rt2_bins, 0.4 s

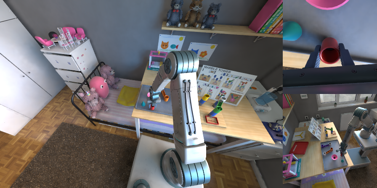R 462 188 45, 0 0 -100, 30 -95 0, 38. Base. Camera -3 170 783, 61 16 -78, 25 -97 0

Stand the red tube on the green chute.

0 133 99 161 128 128 120 188 128 128 128
